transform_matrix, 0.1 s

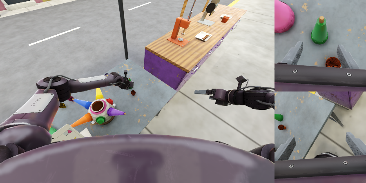R 397 -401 1089, 54 26 -80, -10 -92 -37, 110. L 624 76 892, 57 -7 -82, -13 -99 0, 74. Base. Head 0 57. Camera 124 -2 1559, 54 0 -84, 0 -100 0
right matrix: 0.835 -0.102 0.541 0.397 -0.283 -0.923 0.262 -0.401 0.472 -0.372 -0.799 1.089; gripper: 0.110
left matrix: 0.814 -0.126 0.567 0.624 -0.106 -0.992 -0.069 0.076 0.571 -0.003 -0.821 0.892; gripper: 0.074
base: 0.000 0.000 0.000
head: -0.002 1.002

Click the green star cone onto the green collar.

right matrix: 0.835 -0.102 0.540 0.397 -0.282 -0.923 0.261 -0.401 0.472 -0.370 -0.800 1.089
left matrix: 0.814 -0.126 0.567 0.629 -0.106 -0.992 -0.070 0.075 0.571 -0.003 -0.821 0.887
